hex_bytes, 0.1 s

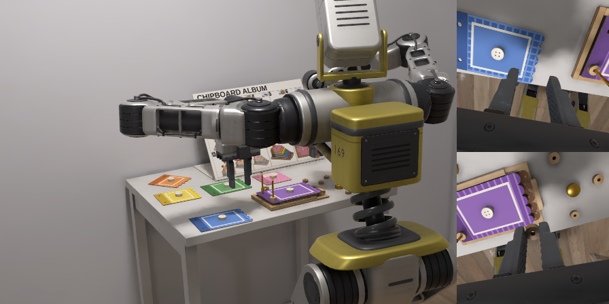R 229 523 1706, 1 100 -1, 93 0 37, 17. L 1 555 1573, 0 100 0, 92 0 40, 36. Base. Camera 653, -2 29 96, 100 5 0

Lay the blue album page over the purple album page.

8486DD8008077FF7DBEA67EB73B8B07FF80080FAD1800800800
